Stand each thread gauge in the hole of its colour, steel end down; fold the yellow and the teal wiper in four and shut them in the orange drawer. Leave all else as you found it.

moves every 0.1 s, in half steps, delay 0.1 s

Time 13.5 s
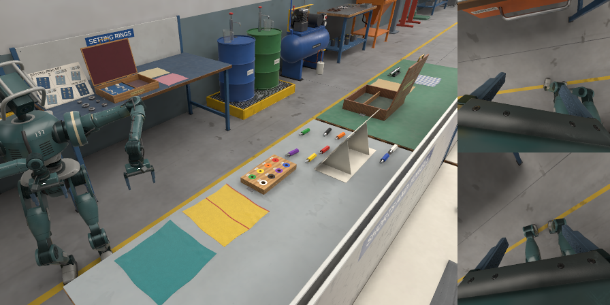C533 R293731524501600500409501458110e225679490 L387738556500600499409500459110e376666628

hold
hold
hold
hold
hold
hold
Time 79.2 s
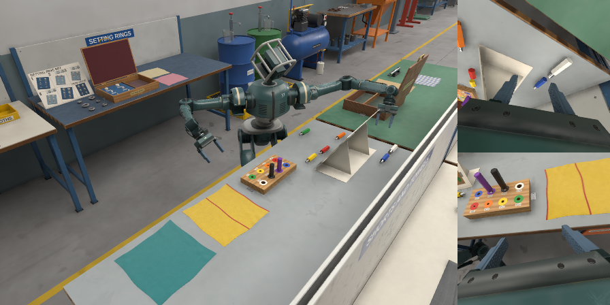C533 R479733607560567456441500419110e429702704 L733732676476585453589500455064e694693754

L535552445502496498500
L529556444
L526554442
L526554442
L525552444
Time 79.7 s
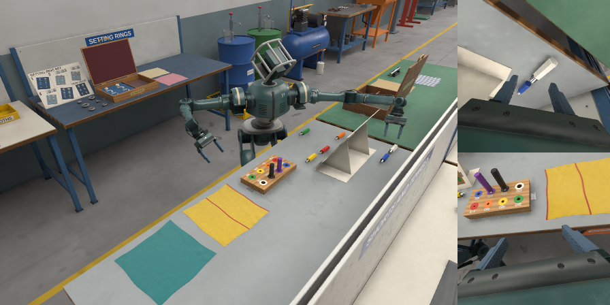C533 R479733607560567456441500419110e429702704 L743745662479586454591500459064e696710733

L515532466
L506510485
hold
hold
L501516504500502500500
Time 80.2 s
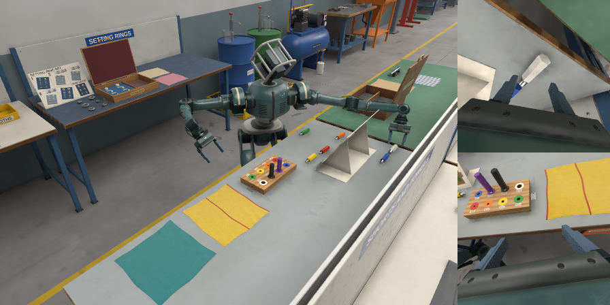C533 R479733607560567456441500419110e429702704 L746753655479587454591500458064e694713718

L499534506
L497542508500502500500
L499538506
L499524504500502500500
hold
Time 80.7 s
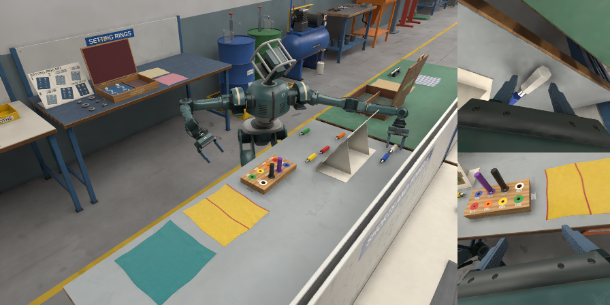C533 R479733607560567456441500419110e429702704 L746760656479587455590500457064e694716720

hold
L500500500500500500460
L500500500500500500460
L500500500500500500460
L500500500500500500460
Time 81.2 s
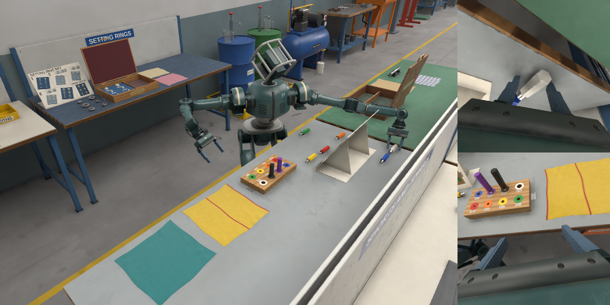C533 R479733607560567456441500419110e429702704 L746761656479587455590500457050e694716720

L500500500500500500460
L500500500500500500464
hold
hold
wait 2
R510494511500492500500 L498482502
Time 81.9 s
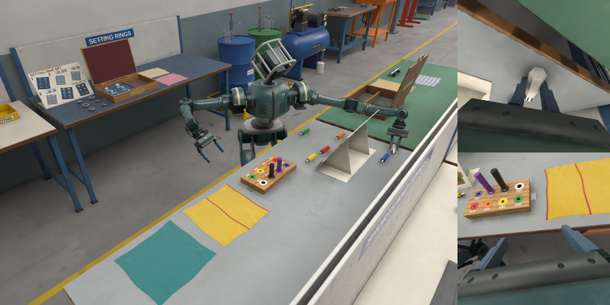C533 R479733607560567456441500419110e429702704 L746761656479587455590500457027e694716720

R521486521500482502500 L497462505
R526482529500478502500 L497448505500500500500
R524484529500478502500 L495448507
R524486527500480500500 L489454524
R524484527500480500500 L482458547
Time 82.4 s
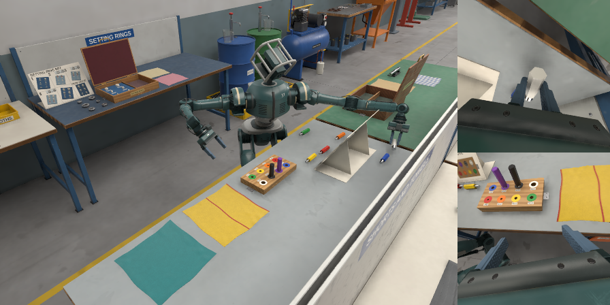C533 R484730613565568466454499411110e429702704 L745751657479587455590500457027e694714722

R524482529502478502500 L478460558
R524482529502478502500 L476458558
R524484527500478502500 L475458556
R524484527500478500500 L475458556e490412574
R524484527500478500500 L476458558
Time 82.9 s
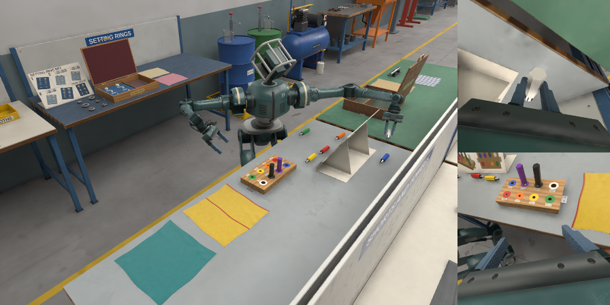C533 R490726620569569479472499404110e430703702 L739741671479587456590500457027e696702745

R524486527502480502500 L476460558
R522484527500480502500 L464466560
R522484527500478502500 L449470557
R522484527500478502500 L441474559
R522486525502480500500 L440474559
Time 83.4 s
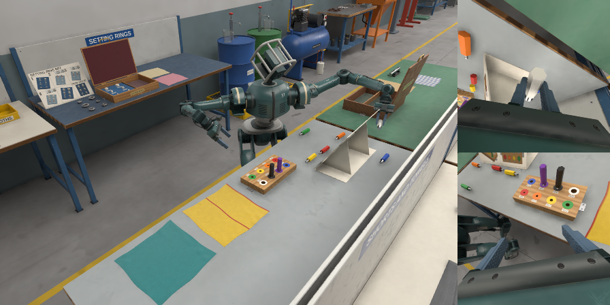C533 R496722627571571493491499400110e431704699 L729732686479587455590499457027e689683762

R514490516502488500500 L440474561
R505496507 L440474561
L441474559
L445476554e451490557
L464484533e471502538
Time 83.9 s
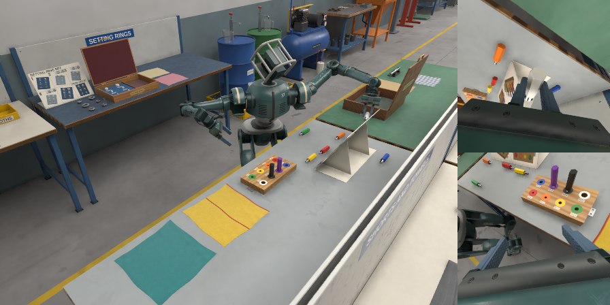C533 R498720630571571499498500400110e431704697 L713726701479587455590499457027e675673780

L488494512
L500498500
hold
hold
hold
B500499501
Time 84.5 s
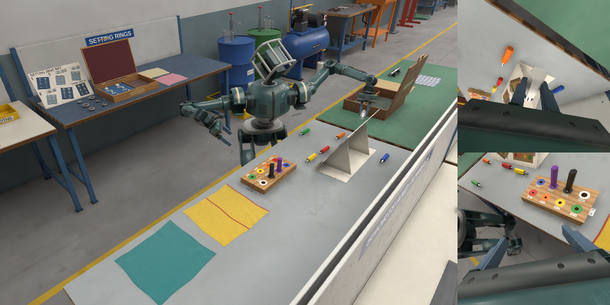C533 R498720630571571499498500400110e431704697 L710725704479587455590500457027e672673784

B501496503
B502492507
B504488511
B505483514
B507479518
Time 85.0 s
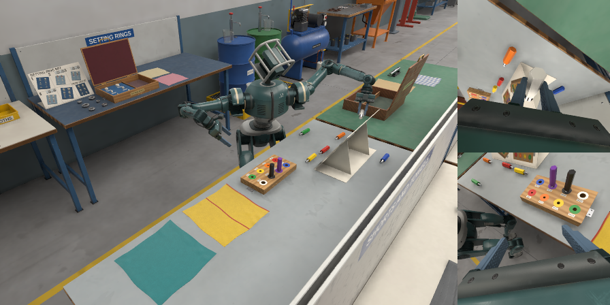C533 R498720627571571500500500400110e429704693 L707725706480587455591500459027e668673785

B508475521
B509473524
B509470526
B510467529
B511464531
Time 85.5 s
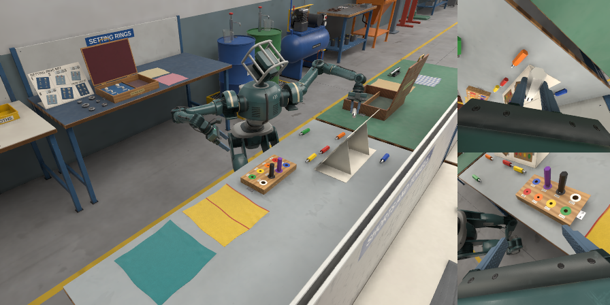C533 R494720616570571506508500400110e421704677 L697725712483587453594500466027e652673787

B512462533
B512462533
B513461534
B513461534
B513461534
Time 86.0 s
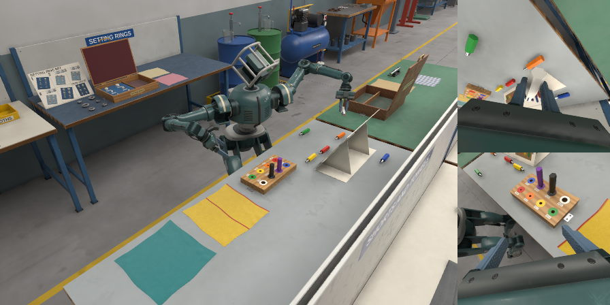C533 R491720599569571514520500402110e412704651 L681725718489587452598500478027e628673788

B512461534
B512462533
B511464531
B511467529
B510469527
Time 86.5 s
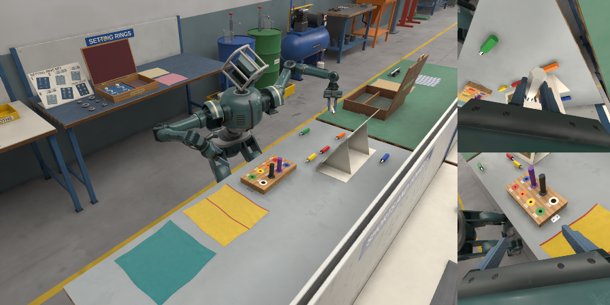C533 R490720582567571523532500405110e405704624 L664725723495587451599500490027e603673786

B509472525
B508475522
B507479519
B505482515
B504486511
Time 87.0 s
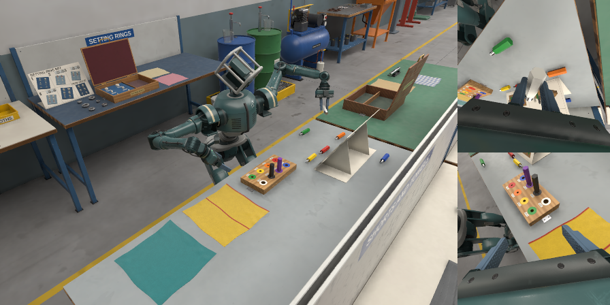C533 R491720570565571528539500408110e402704604 L653725725499587451600500498027e586673783

B502490508
B501495505
hold
hold
hold
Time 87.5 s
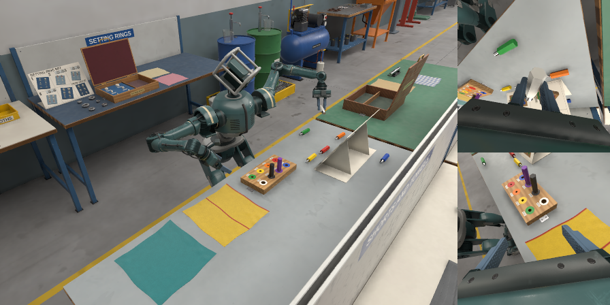C533 R491720567564571529541500409110e402704598 L650725726500587450600500500027e580673781

hold
hold
Le503520508
Le506542515
Le508554517
Le508556515
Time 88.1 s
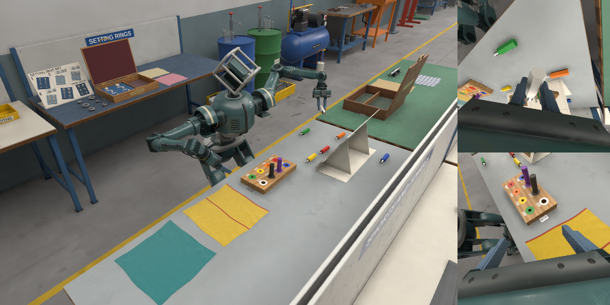C533 R491720567564571529541500409110e402704598 L650725726500587450600500500027e581677783

Le512554511
Le511552509
Le511554507
Le514550502
L500498498e514550500
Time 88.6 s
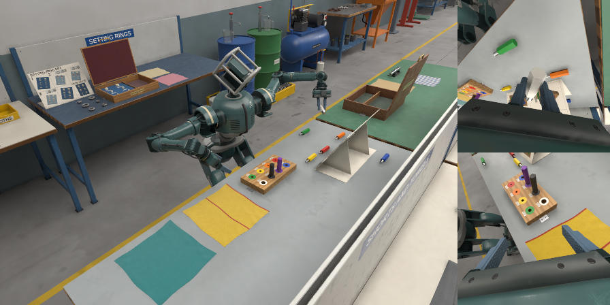C533 R491720567564571529541500409110e402704598 L650725726500587450600500500027e584691786

Le516552498
L499498492500502498500e516546496
L496496458503510490500e521526491
L491494420506518483500e532508483
L488492399505522477500e539500478
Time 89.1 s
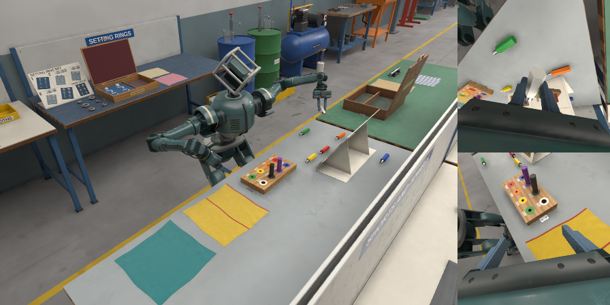C533 R491720567564571529541500409110e402704598 L649725720502587452600495495027e588703785

L486494397505524477500
L486492399503524477500
L486492399503524477500
L488492397505524477500
L488492397505524477500
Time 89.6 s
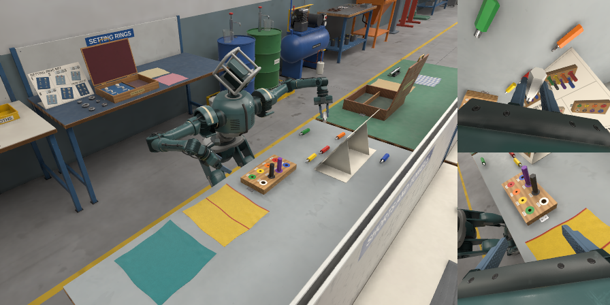C533 R491720567564571529541500409110e402704598 L646723693510589455594476474027e600702777

L488492397505524477500
L488492397503522477500
L488492397505522477500
L488492397505524477500
L488492399505524477500
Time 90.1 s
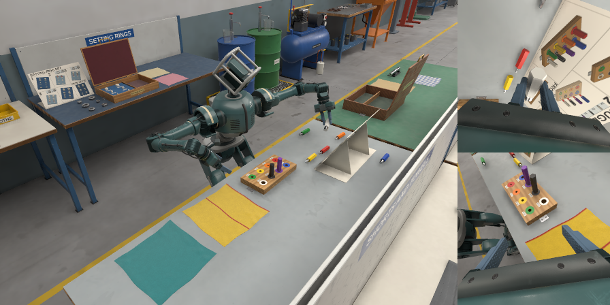C533 R491720567564571529541500409110e402704598 L643721666519588457579460454027e617701760

L484490401503524477500
L470492415505524475500
L456492429504526473500e521496432
L447494441506528473500e516490441
L448494443506528473500e516496437
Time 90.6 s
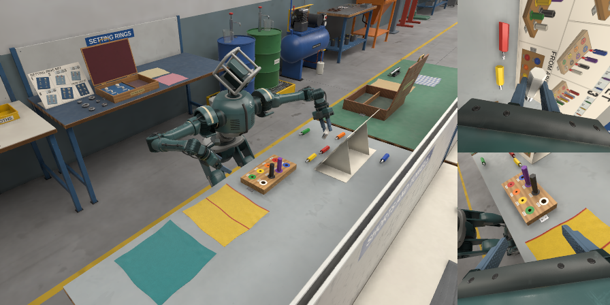C533 R491720567564571529541500409110e402704598 L636719644529585456557448436027e628702738

L447496441507528475500e512496430
L445496441505526475500
L445492441504528473500
L445494439506528473500
L447494439506528473500
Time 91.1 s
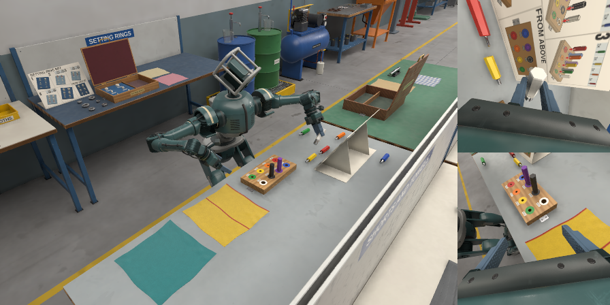C533 R491720567564571529541500409110e402704598 L623718628538580453525442422027e631701720

L447494441505526475500
L447494441505526475500
L447494439506526473500e485482423
L445494439506528473500e482478428
L445492439506528473500
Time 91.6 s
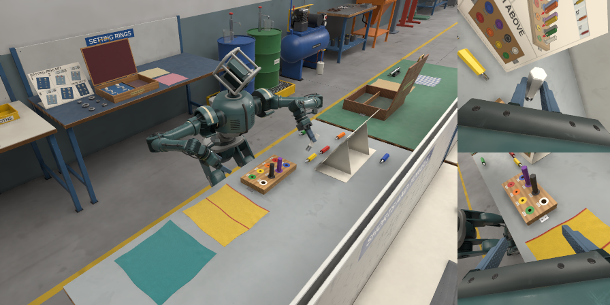C533 R491720567564571529541500409110e402704598 L609717612545573448492445417027e629698699

L445494441504528473500
L441494441504528473500
L428496447507528475500
L415496453507528475500e458478427
L405496457506528473500e452472428
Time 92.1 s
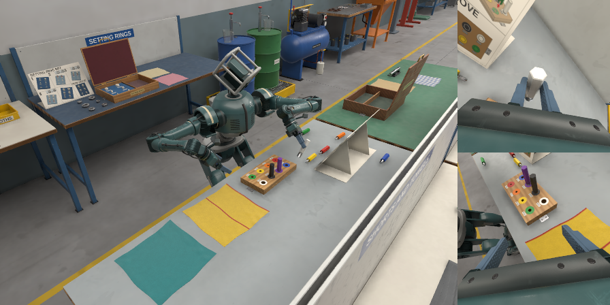C533 R491720567564571529541500409110e402704598 L593716597547565441460456420027e623694681

L403496457504528473500e443474427
L403496457504526473500e440478430
L405498459506528473500e434478434
L405496459506528473500e433480441
L405496459507528475500e430480445
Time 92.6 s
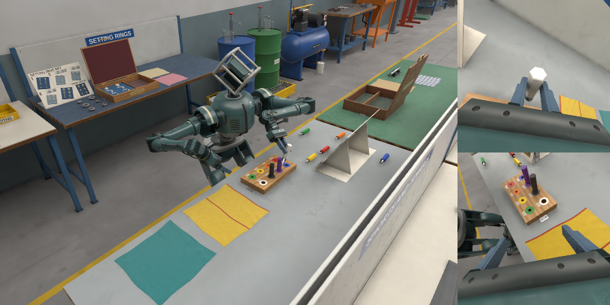C533 R491720567564571529541500409110e402704598 L569715585547557433432475431027e608688662

L403496459505528475500e426480450
L408502460505526475500
L431524471503520481500
L458546486502514488500
L475560493503510492500
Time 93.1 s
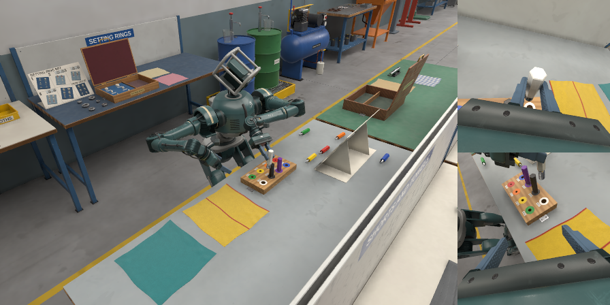C533 R491720567564571529541500409110e402704598 L547718575543552426416493446027e591685650

L475562495503510492500e480522485
L475564493503508492500e478522485
L475558493501508492500e478524485
L485536496e484516490
L494512501500502498500e494502497
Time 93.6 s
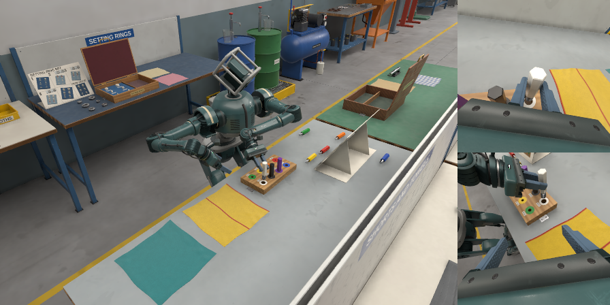C533 R491720567564571529541500409110e402704598 L541734573541550424412501453027e586691645

hold
hold
L500504500
L500508500
L500512500
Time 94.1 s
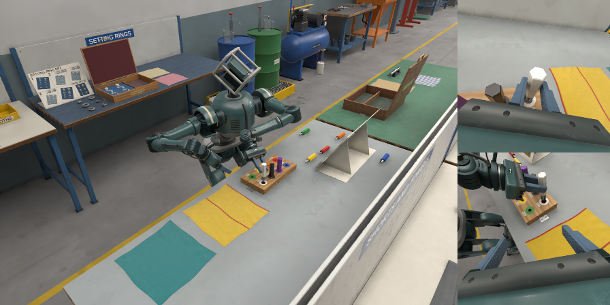C533 R491720567564571529541500409110e402704598 L541735573541550424412501453027e585692645

L498510500
L498508500
L500506500
L500504500
L500504500
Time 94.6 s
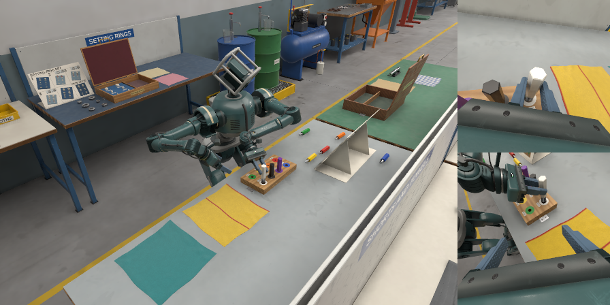C533 R491720567564571529541500409110e402704598 L541738573541550424412501453027e585694645

L500506500
L500506500
L500506500
L500508500
L500512500
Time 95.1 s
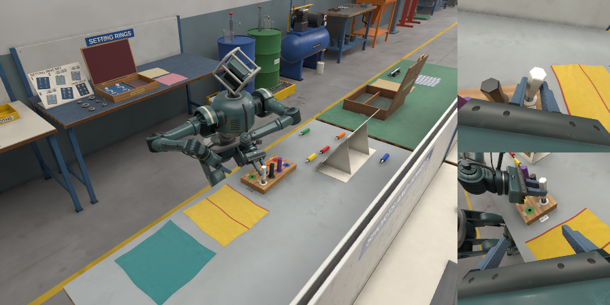C533 R491720567564571529541500409110e402704598 L541739573541550424412501453027e585694645

L500514500
L500514502
L500514502
L498514500
L498512500
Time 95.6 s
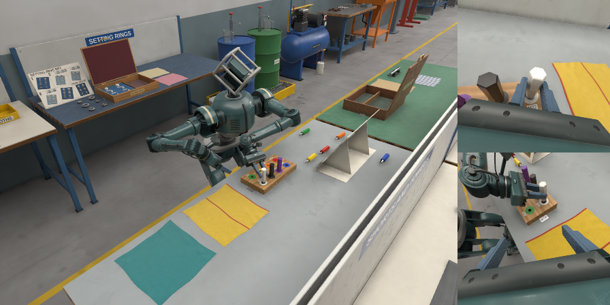C533 R491720567564571529541500409110e402704598 L541743573541550424412501453027e584697644

L500508500
hold
hold
L500500500500500500515
hold
hold
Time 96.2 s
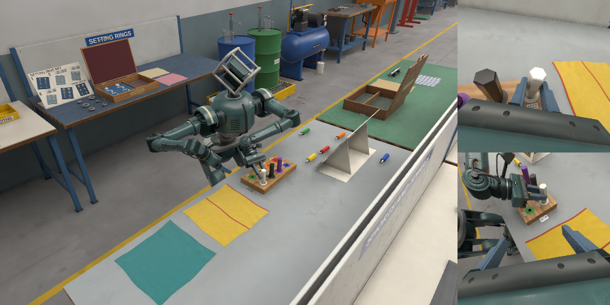C533 R491720567564571529541500409110e402704598 L540744573541550424412501453027e584698644

hold
hold
hold
hold
hold
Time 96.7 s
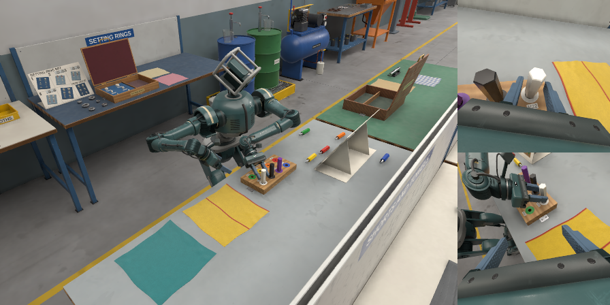C533 R491720567564571529541500409110e402704598 L540744573541550424412501453042e584698644

L494484513
L487466526
L484456532e498472502
L490454530500500500519e501470504
L513440524499494504500e520468513
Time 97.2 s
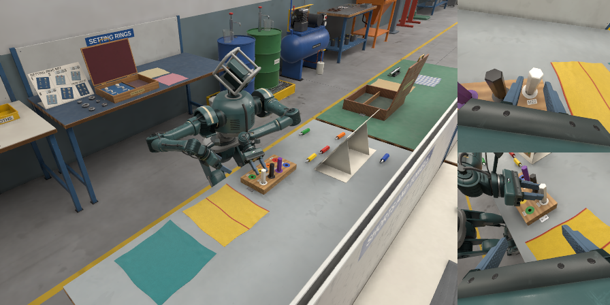C533 R491720567564571529541500409110e402704598 L538739578541550424412501453042e584695644

L541424519499490510500e540468525
L557414514498488514500e553462535
L554420513498488514500e547468534
L535448507e527478522
L512480502
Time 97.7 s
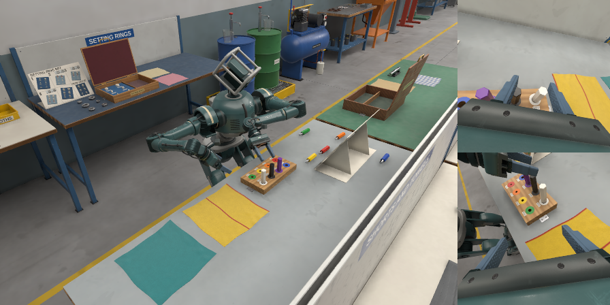C533 R491720567564571529541500409110e402704598 L547720583542552426416493447061e593686651

hold
hold
L538500513498490512500
L574500526497480523500
L595498533496474529500
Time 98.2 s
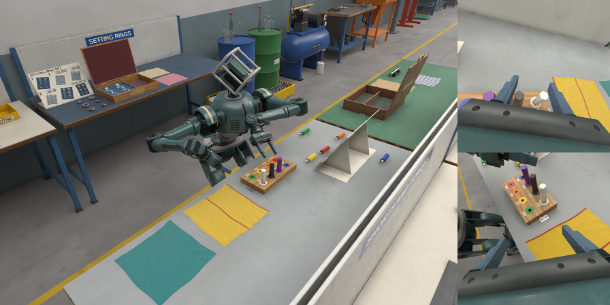C533 R491720567564571529541500409110e402704598 L551717584543554427418489444061e597686653

L591498532496474529500e570518557
L591498532496476529500e567518563
L591498532496476529500e562520566
L591498532496476529500e556520569
L591498532496474529500e550520570
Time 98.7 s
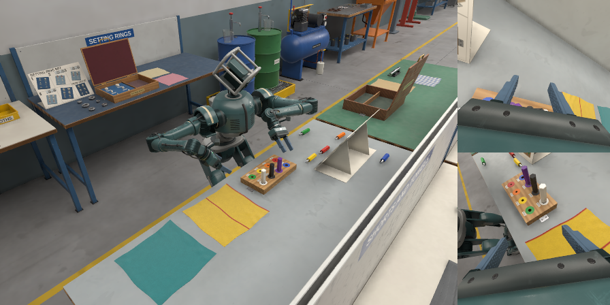C533 R491720567564571529541500409110e402704598 L575717593543562434438467429061e615691669

L589498532496476527500e544520571
L587498532496476527500e540518573
L576500542496476529500
L562502554496474529500
L555506561496476527500
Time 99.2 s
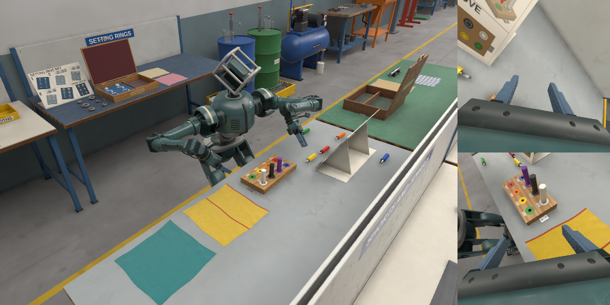C533 R491720567564571529541500409110e402704598 L597716602539570440465451420061e626696688

L553506561496476527500
L553506559496476529500
L553504559496474529500
L553506561496476529500e508508588
L553506561496476529500e502502587
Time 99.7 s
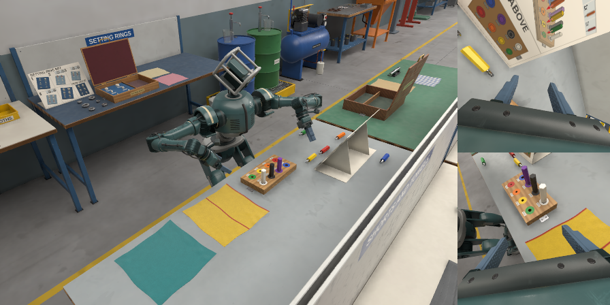C533 R491720567564571529541500409110e402704598 L611718618533576445497442418061e631701708

L553504559496476529500
L553504559496476527500
L553504559496476529500
L553504559498476529500
L553504559498476529500
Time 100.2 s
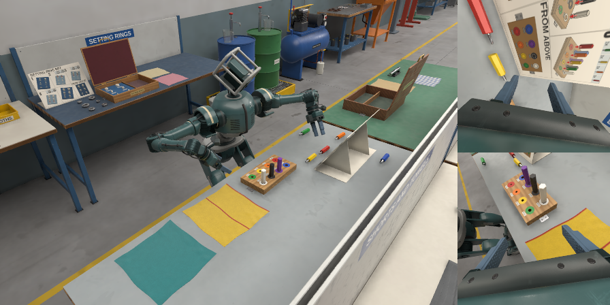C533 R491720567564571529541500409110e402704598 L625719635524581447529442424061e630703731

L553504559496476527500
L553504559496476527500
L551504562496476529500
L540506571496478527500
L530506585497478525500
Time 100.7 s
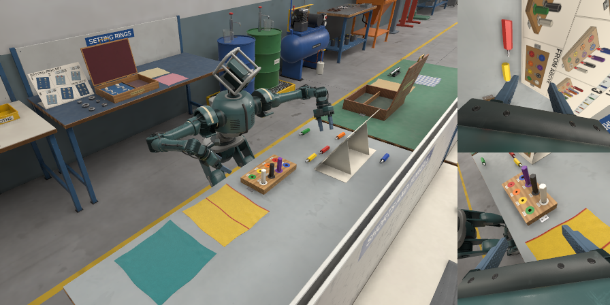C533 R491720567564571529541500409110e402704598 L638720650514584448559451436061e624703748

L527506591497480525500
L527506591497480525500
L525508591497480525500
L525506591497478525500e451498557
L525508591497478525500e454502549
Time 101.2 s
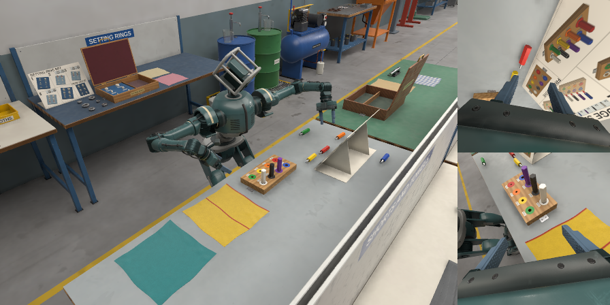C533 R491720567564571529541500409110e402704598 L645722674505584446579464451061e612700767

L527506593495480525500
L527506593497480525500
L525506591497480525500
L525508589497480525500
L527506591497480525500
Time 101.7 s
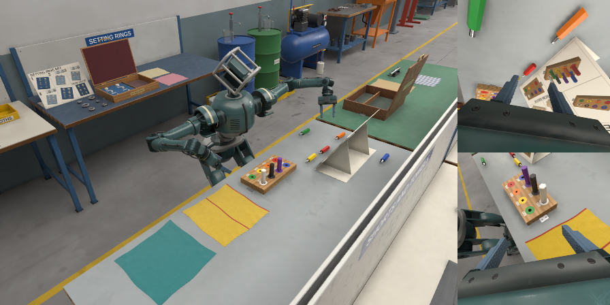C533 R491720567564571529541500409110e402704598 L651723698496582443593482468061e600700777

L527506591497480525500
L524506586497480523500
L516504554
L505502520501496504500
L500500500
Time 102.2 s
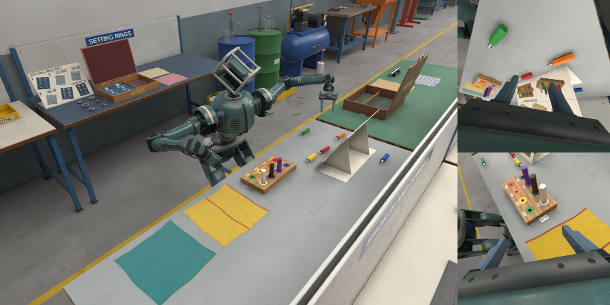C533 R491720567564571529541500409110e402704598 L657725719490579439599500484061e595699781

hold
hold
hold
B500501499
B499504497
B497508493
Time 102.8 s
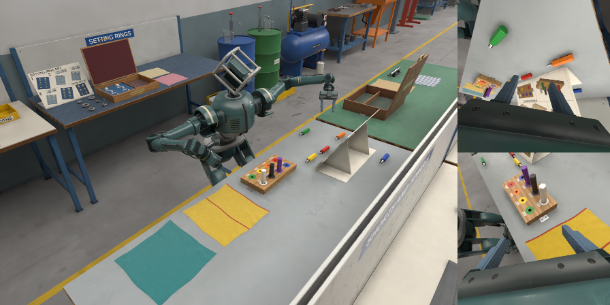C533 R491720567564571529541500409110e402704598 L657725719490579439599500484061e595699781

B496513489
B495517484
B494521481
B493525478
B492529475
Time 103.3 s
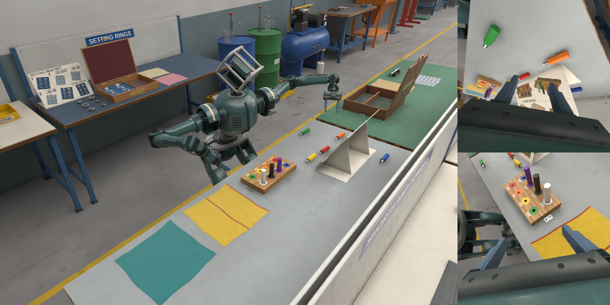C533 R490720574566571526536500407110e402704608 L664725717487579440598500479061e604699782

B492532472
B491534470
B490536468
B490537466
B490539465
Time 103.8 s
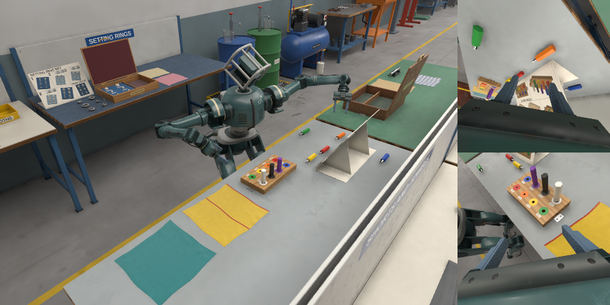C533 R490720590568571519526500403110e406704632 L677725713480579442595500468061e624699784

B489540465
B489540465
B489540465
B490539465
B490538466
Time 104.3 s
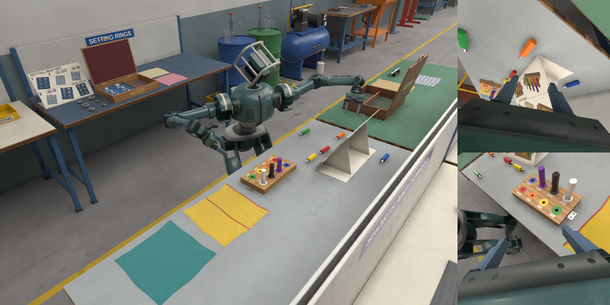C533 R491720608570571510514500401110e413704660 L693725706473579445590500456061e649699783

B491536468
B491533470
B492530473
B492527476
B493524479
